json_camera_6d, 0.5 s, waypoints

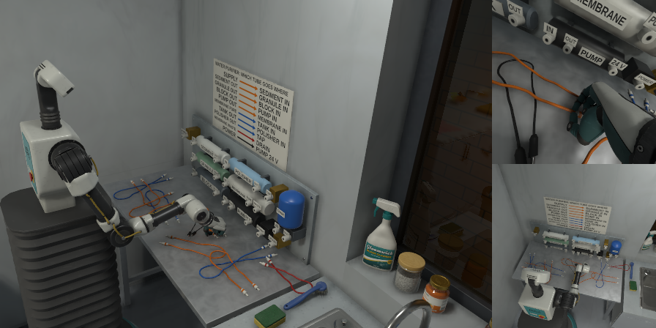R -145 314 1958, -17 78 61, 87 -18 46, 0, tips 17 37 106, 19 55 108, 6 44 63, -10 41 57, -21 41 52. Base. Camera 1970, 5 -90 -44
{"arm": {"position": [-0.145, 0.314, 1.958], "rotation": [-0.465, -0.606, 0.645, 0.869, -0.177, 0.461], "gripper": 0.000, "thumb": [0.017, 0.037, 0.106], "index": [0.019, 0.055, 0.108], "middle": [0.006, 0.044, 0.063], "ring": [-0.010, 0.041, 0.057], "little": [-0.021, 0.041, 0.052]}, "base": [0.000, 0.000, 0.000]}

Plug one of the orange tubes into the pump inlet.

{"arm": {"position": [-0.166, 0.303, 1.909], "rotation": [-0.216, -0.638, 0.739, 0.971, -0.059, 0.233], "gripper": 0.000, "thumb": [0.019, 0.046, 0.102], "index": [0.021, 0.045, 0.103], "middle": [0.006, 0.045, 0.063], "ring": [-0.010, 0.043, 0.056], "little": [-0.021, 0.042, 0.051]}, "base": [0.000, 0.000, 0.000]}
